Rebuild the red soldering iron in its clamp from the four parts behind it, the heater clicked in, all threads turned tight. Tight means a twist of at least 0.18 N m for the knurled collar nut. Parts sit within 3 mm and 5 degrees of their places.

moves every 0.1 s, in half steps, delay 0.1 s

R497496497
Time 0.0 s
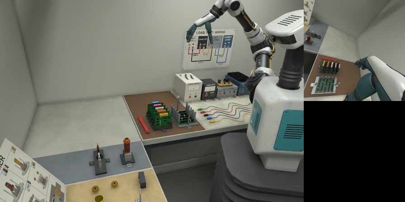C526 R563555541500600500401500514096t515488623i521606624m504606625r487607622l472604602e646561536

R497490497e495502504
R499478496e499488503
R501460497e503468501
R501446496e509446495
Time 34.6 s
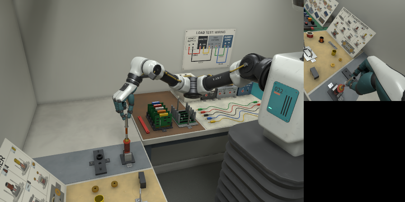C526 R475619449507599485421497438001t516534625i516557627m507544566r490542559l479541554e555607503

R501544497
R501546497
R501544497
R504538499
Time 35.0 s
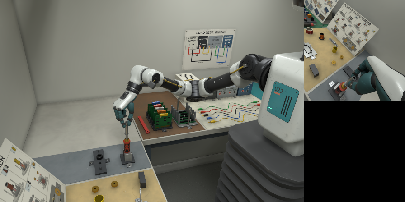C526 R475628449507599485421497438001t516534625i516557627m507544566r490542559l479541554e557610502

R502526499
R501512497
hold
hold
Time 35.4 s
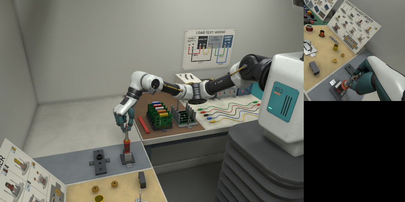C526 R475633449507599485421497438001t516534625i516557627m507544566r490542559l479541554e559613501

Rt500506498i501493498
Rt500502499i500498499
R501496497t500499500i500501500
Rt500497500i499503500
Rt500495500i499505500
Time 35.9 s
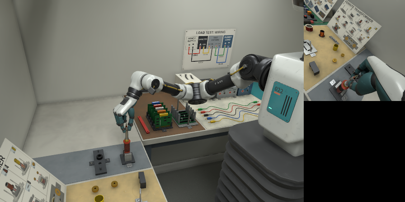C526 R475633449507599486421497438003t515533625i516558627m507544566r490542559l479541554e559613501

Rt500484499i499518498m500499503r500500502l500499502
Rt500489500i500515499m500498504r500500503l500498503
Ri500510499m500498504r499500504
Rt500499500i500501500m499501505l501499503
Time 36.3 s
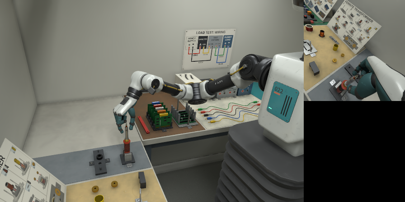C526 R475633449507599486421497438021t515521625i515572625m507543569r491541561l479540555e559613501

R502496499t500501500l500500502
R502494499r500500502
R501482497m500501502l500500502
R499468498m500500501
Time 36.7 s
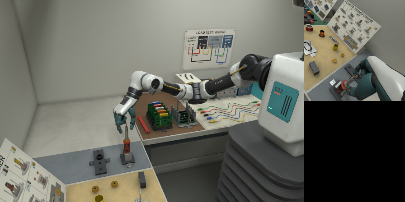C526 R475632449507599486421497438022t515521625i515573625m506543573r490541564l478539558e559612501

R489446497497502499500r500499501
R470438497497504497500
R434464497494508494500r500499501
R406504495489510491500
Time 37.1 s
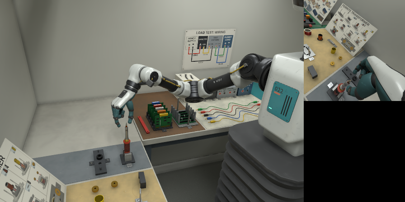C526 R470622450508598484420497440022t515521625i515573625m506543574r490541565l478539560e550611494

R399538493488512489500
R408560495489514491500
R429580496489514491500
R449596500491512492500
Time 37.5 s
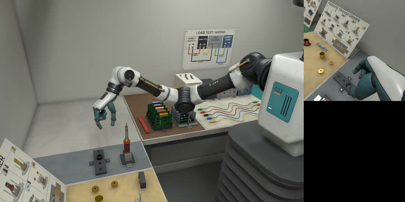C526 R452629448514596475415498447022t515521625i515573625m506543574r490540566l478539560e540611479

R471606501492510494500
R485606501492510496500
R496590501495508497500
R501566502497506499500
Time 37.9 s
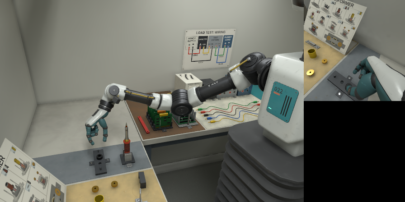C526 R444650448517593467412500453022t515521625i515573625m506543574r490540566l478539560e536610470

R502532499
R504508499
hold
hold
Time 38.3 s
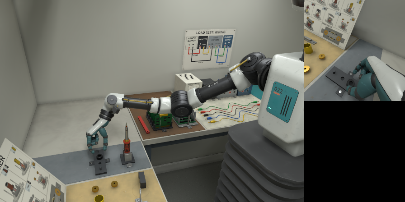C526 R443660448517592465411500455022t515521625i515573625m506543574r490540566l478539560e536611468

R503514501
R502530499
R503536497
R503530497t500506500i500495500
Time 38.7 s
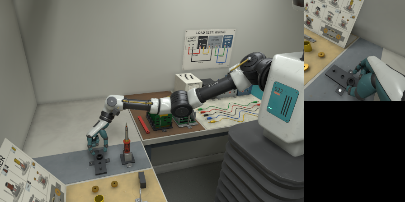C526 R443664448517592465411500455022t515521625i515573625m506543574r490540566l478539560e534610466

R504520499
R504508499t500506500i500495500
Rt500505500i500495500
Rt499500500i500495500
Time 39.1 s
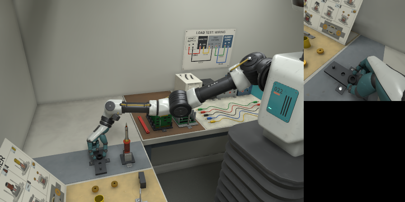C526 R443669448517592465411500455015t516526625i515569626m506543574r490540566l478539560e534609465

Ri500494500
Ri500494500
R504494499i500493500
R506476500499498498500t500507499i500496499
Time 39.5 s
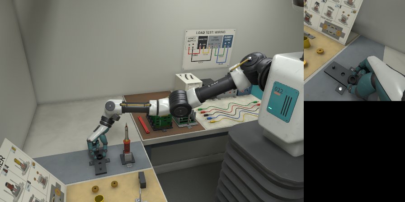C526 R443669448517592465411499455014t515525625i515564626m506543574r490540566l478539560e534609465

R506452500500496500500t501513497i501493497m500500498r500500498l501501498
R502418499501490502500m500500497r500500497
R503398497500484500500t501508498i501495498l501500497
R505386496500480500500m500500497r500500497l500500498
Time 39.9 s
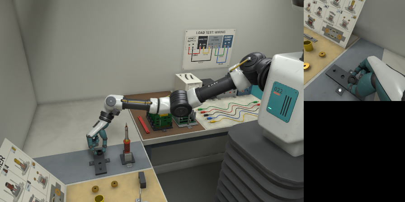C526 R443660448518592466412500452011t515527625i515564625m506544572r490540564l479540558e534609468

R512386498500478500500t501506499i501493499m500500497r500500497l500500498
R527390499500474500500t501507498i501492498m500500497l500500498
R542396501499470498500t501508498i501490497m500500497r500500497l500501498
R559408501499468498500t500510498i501490497m500500497l501501498
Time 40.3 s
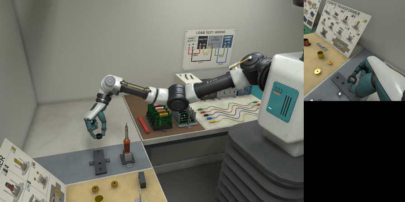C526 R446637448523592469421500439011t515527624i515565626m506544569r490540561l479540556e531604471

R576422500500466500500t501512497i502489497m500500497r500501497l501501498
R595442500500464500500t501513497i502489497m500500497l500501498
R601460500499464498500r500501498l500500498
R587478501497470499500m500501498r500501498l500501498
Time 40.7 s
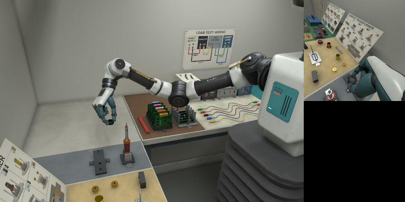C526 R461621449529593476438500421011t515527624i516564625m506544565r490541558l479541553e535604480

R563490500497480499500
R535496499499490498500
R514498498499496498500t501511497i501490497m500501499r499502499
Rt500507498i500494498r499501500
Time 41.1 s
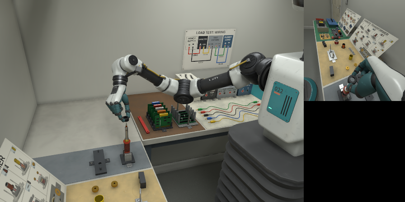C526 R474618449533592481451500413011t515527624i516564625m506545563r490542556l478542551e541605489

Rt500506499i500495499m500500501r500501501l500499501
Rm500499503r500499502l500499502
Rr500499502
R504502499t501505499r500499502
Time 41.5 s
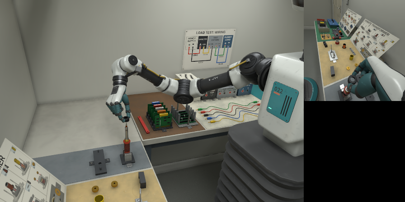C526 R474619449534592481452500413012t515527624i515565626m506545564r490542557l478541552e541605489

R504510499
R503520497
R503532497
R504536499
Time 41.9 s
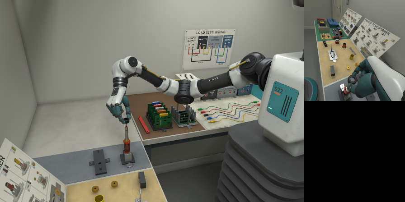C526 R475621449534592481452499413012t515527625i515565626m506544565r490541559l478541553e542606489

R502530499
R502526499501492502500
R503528497503482501500
R503534495502474499500
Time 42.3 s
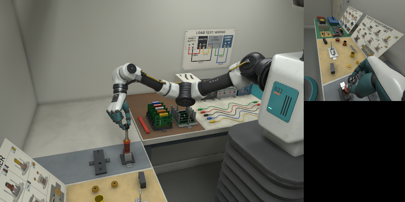C526 R475630449534592482455500411012t515527625i515565626m506544565r490541559l478541553e542609486

R501538496500470500500
R501540497500468500500
R503538497501468502500
R503530497501476502500
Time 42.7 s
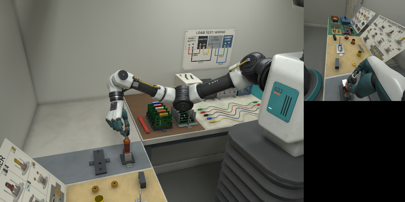C526 R474637449537592489473500404012t515527625i515565626m506544565r490541559l478541553e538609479

R504520499500488500500
R504510499500494500500
Rt499505499i501493498m500500502l501500501
hold
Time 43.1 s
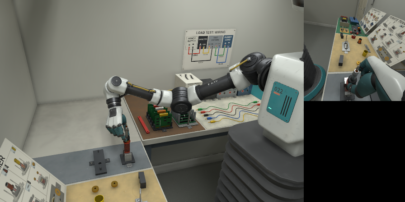C526 R475643449538592494485499401012t515527625i515565626m506544565r490541559l478541553e536609473

hold
R503498501502522499500t499507498i501493498
R504500505502546499500t500507498m500500499
R505500509500572500500t500509498i501493498r500501499l500500499
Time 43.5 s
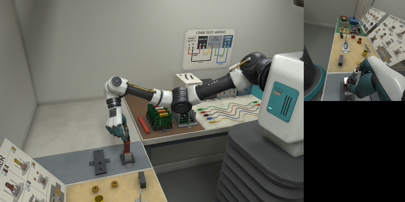C526 R474643449538592492479500402012t515527625i515564625m506544567r490541559l479541554e537610475

R507500508500590500500t501510498i502490498m500501498r500501498
R508498506500594500500t501511498i502488497m500501498l500501498
R508498504500588500500t501511497i502485496m500501498r500501498
R509500501498584501500t501512497i502483495m500500498
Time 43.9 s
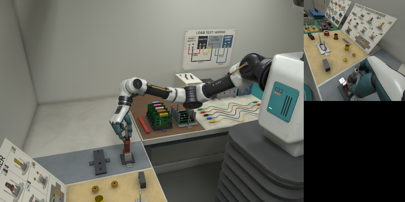C526 R475643450525592471423501436011t515529624i516566626m506545565r490542557l478541552e559614499

R508500499498584501500l500500499
R510500499500584500500
R509500497500584500500m500500499
R509500497500588500500
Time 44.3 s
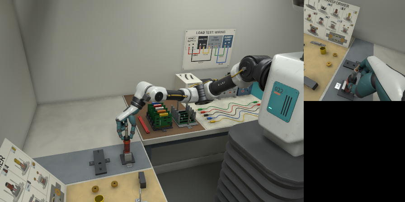C526 R475643450507592462401500483011t514529624i516565626m506545563r490543557l478542551e569616504

R508500497501590502500
R507500496501592502500
R507500496502592499500
R506500494501594497500t502514496i501485495
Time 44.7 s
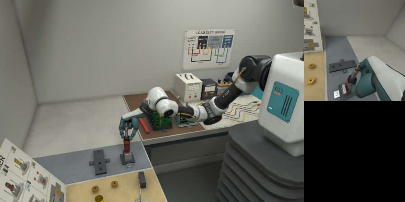C526 R475643450479592466415500552011t514528624i516565626m506545563r490543556l478542551e575638472

R506500494501598497500
R506500492501602497500
R505500490502608499500
R504500488502604499500
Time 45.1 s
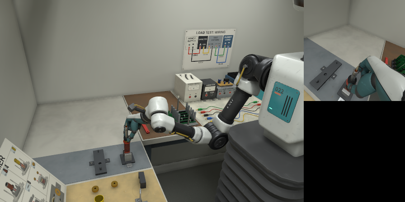C526 R476643450464592484461501592011t515528624i515564625m506545562r490543556l478542551e571640447

R503498491502584499500
R502498493502550499500t501510498i501490498
R503498497500504500500t500502500i500497500
R503498501497460499500t500498500i500501500
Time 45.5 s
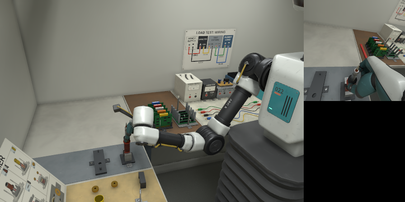C526 R476643449461592508518499598011t515528624i515564625m506545562r490543556l478542551e561633433

R504500505499422498500t500495500i500502499
R502500506500398500500t499493500i500505500m500500501r500500501l500500501
R500496506501392502500t500494500i501506500m500499505r500499502l501498503
R498494507501396502500t500497500i500505500m500499506r500497504l501498505
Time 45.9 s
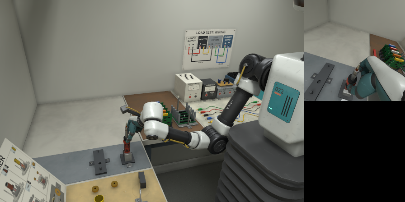C526 R476644449464592485462501593019t515523624i515569625m506545563r490543557l478542551e572640450

R497494505501402502500t501500500i500502500m500500506r500499504l500499503
R496494501500408500500t500501500m500500506r500499502l500500502
R497494499500410500500m500500505r500500502l500500502
R497494497498412501500m500499504r500500502
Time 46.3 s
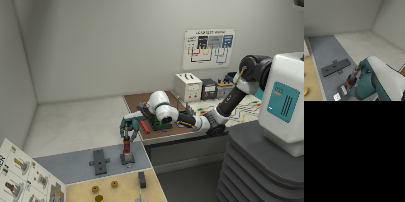C526 R475644450479592468415500553021t515521624i515572626m506544570r490541561l478540555e575637475

R497496497497412499500m500500502r500500502
R496496499499414498500r500500502l500500502
R494496500500418500500r500500502
R491494499498420501500r500500502
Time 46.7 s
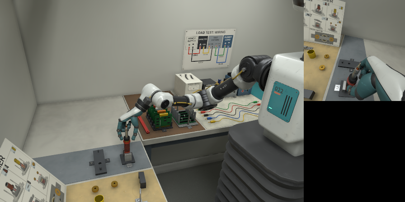C526 R476644450504592462400501492021t515522624i515572626m507543574r490541563l478540557e570619502

R491494497498420501500r500500502l501500501
R492494496498418501500
R494494496500412500500r500499501
R496494493500406500500
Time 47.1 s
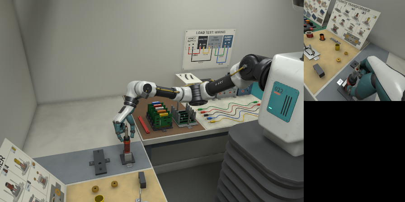C526 R475644450527592472427501432021t515522624i515572626m507544574r490541566l479540559e553614494

R499494490498406501500t500505500i500494500
R501496491500424500500
R503496495501456502500t500505500i500494500
R504496501503502501500t500505500i500494500
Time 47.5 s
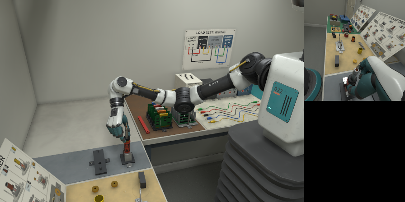C526 R474644449538592489473500404016t515525624i515568626m507544574r490540566l479540559e539611477

R506496506503544501500t500500499i500494500
R507498508502576499500t500501500i500498500
R509498508500594500500t501505499i501492498
R508498506500594500500t501511498i502487496m500500497r500500497l500500498
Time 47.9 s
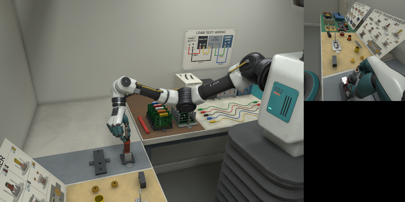C526 R475644450533592479445501417013t515527624i515566626m507544574r490540566l479540559e551614492

R507496502498588501500t501514496i502483494
R507498502498584501500m500500497r500500497l501500497
R508498499501584502500m500500497r500500497
R510496499501584502500m500500497r500500497l501500498
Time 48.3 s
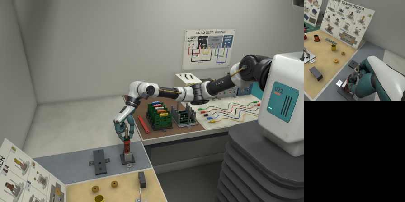C526 R475644450514592464406501465010t515529624i515565626m507544571r490540563l479540557e567615504

R509496497501586502500m500500497r500500497l500500498
R509496497500588500500m500500497r500500497l500500498
R508496497500590500500
R507496496501592502500m500500497r500501497l500501498
